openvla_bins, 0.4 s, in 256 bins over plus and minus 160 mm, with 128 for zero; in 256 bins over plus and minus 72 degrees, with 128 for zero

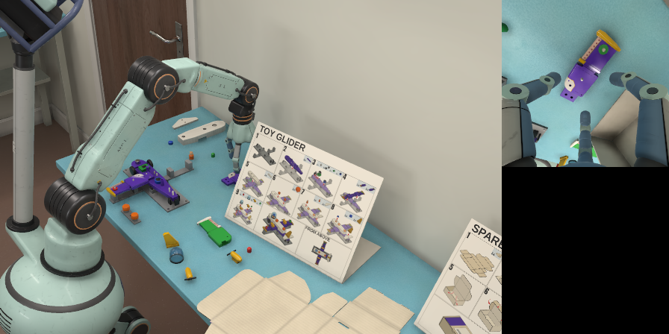R -27 -18 2175, -1 82 57, 68 42 -60, 78, tips 0 -47 147, 41 23 146, -41 23 147. Base. Camera 1300, 0 -82 -57

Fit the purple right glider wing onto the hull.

133 138 137 129 130 129 141 128 128 128 128 128 128 128 128 128 128 128 128
